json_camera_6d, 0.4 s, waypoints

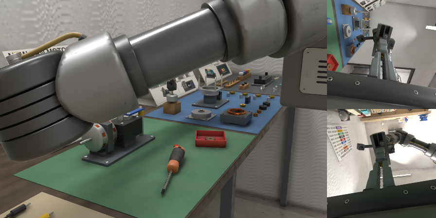R -43 -121 866, -46 23 -86, 88 24 -41, 7. L -56 -114 843, 46 -24 85, 10 -94 -32, 6. Base. Camera 345, -1 -96 -26
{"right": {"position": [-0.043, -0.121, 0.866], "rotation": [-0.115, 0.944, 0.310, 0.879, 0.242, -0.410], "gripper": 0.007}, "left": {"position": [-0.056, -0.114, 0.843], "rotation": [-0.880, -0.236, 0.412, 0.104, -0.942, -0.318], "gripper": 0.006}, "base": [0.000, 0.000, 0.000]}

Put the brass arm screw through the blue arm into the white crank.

{"right": {"position": [-0.043, -0.121, 0.866], "rotation": [-0.115, 0.944, 0.310, 0.879, 0.242, -0.410], "gripper": 0.000}, "left": {"position": [-0.061, -0.111, 0.833], "rotation": [-0.880, -0.236, 0.413, 0.104, -0.942, -0.318], "gripper": 0.013}, "base": [0.000, 0.000, 0.001]}
